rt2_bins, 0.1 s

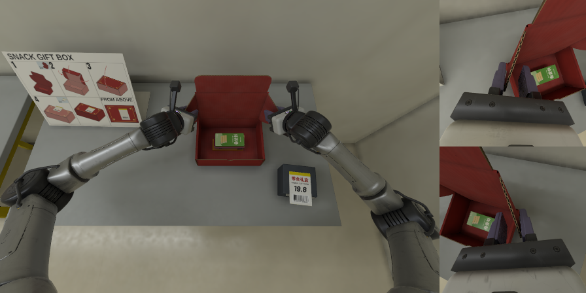R 549 -178 199, 67 32 -67, 42 -91 0, 27. L 549 102 200, 67 -31 -67, -42 -91 0, 27. Head 0 69. Camera 216 0 752, 36 0 -93, 0 -100 0

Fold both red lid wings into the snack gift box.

0 125 131 128 130 126 139 158 124 125 127 126 126 119 158 128 128
